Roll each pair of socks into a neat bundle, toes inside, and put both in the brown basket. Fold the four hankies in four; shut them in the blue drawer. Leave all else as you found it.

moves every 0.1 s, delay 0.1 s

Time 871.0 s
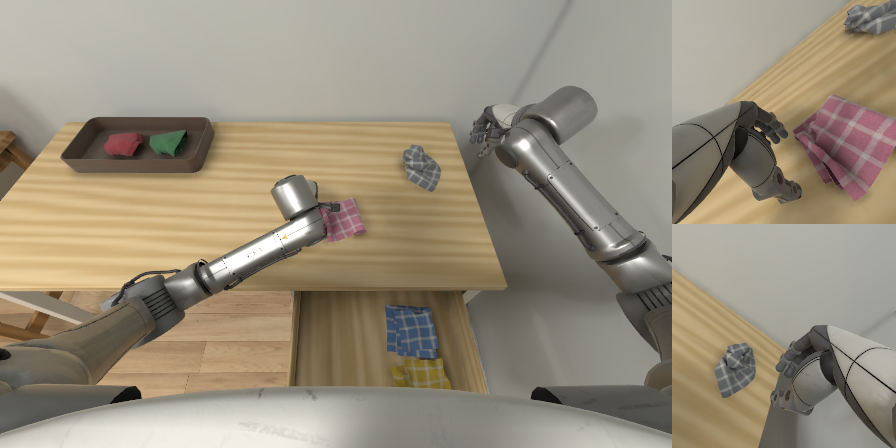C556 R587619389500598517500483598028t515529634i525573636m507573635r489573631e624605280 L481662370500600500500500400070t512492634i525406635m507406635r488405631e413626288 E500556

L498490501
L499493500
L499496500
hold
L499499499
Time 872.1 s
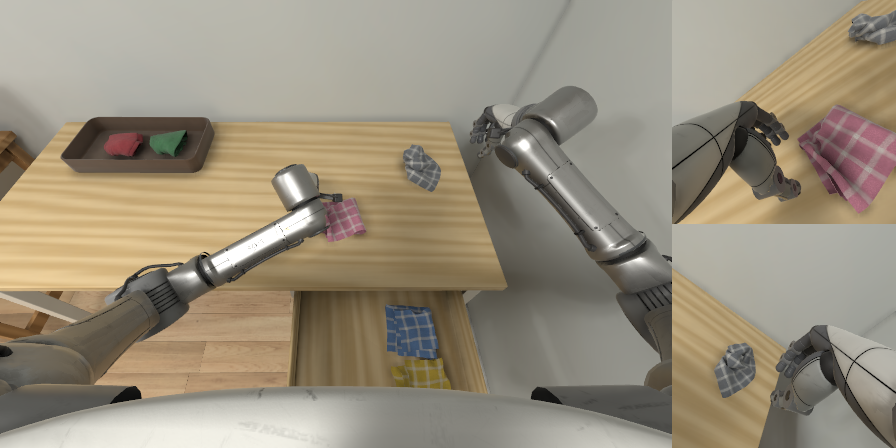C556 R587619389500598517500483598028t515529634i525573636m507573635r489573631e624605280 L484659372500600500502500400060t512487634i525411635m507411635r488410631e416625291 E500556

L515498508501497500500t501497500
L515498508501497500500t500497500i500502500m500501500
L516498508501497500500t500500499m500501500
L516499507501496500500t500501500
L515500507501496500500t500495500i500504500m500502500e517495510
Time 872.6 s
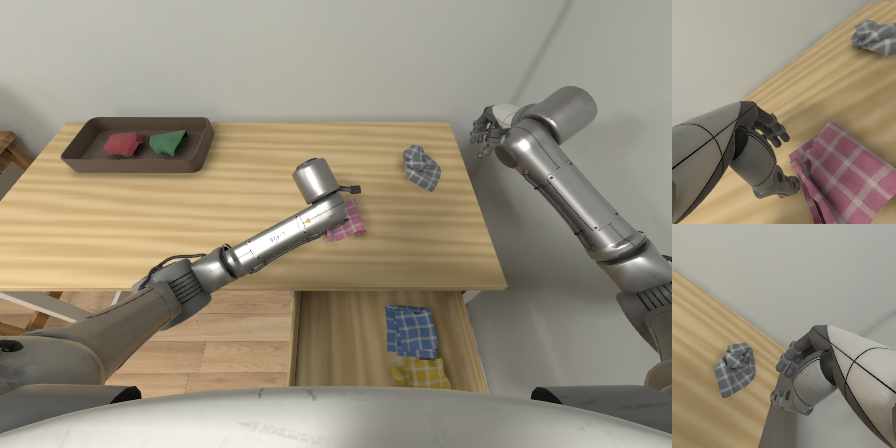C556 R587619388500598517500483598028t515529634i525573636m507573635r489573631e624605280 L492658377500600501508501400054t513485634i525414635m507415635r489414631e427625295 E500556

L515501507501497499500t500498500i500501500m500501500
L514504507500497499500m500499500
L514506506500497500500i500498500m500499500
L513508505501497500500
L510511504501497500500
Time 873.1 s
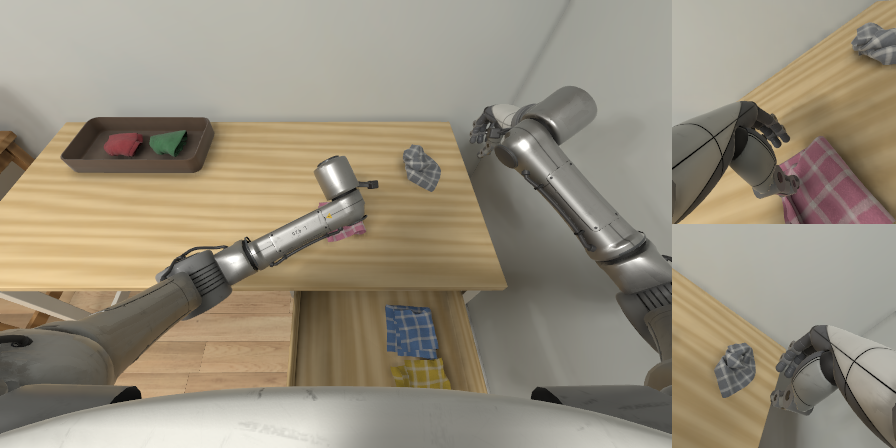C556 R587619388500598517500483598028t515529634i525573636m507573635r489573631e624605280 L501661381500600502514502401052t513483634i525415635m507415635r489414631e436623299 E500556

L505514502
L502516500
L500514499
L500509499
L499504499
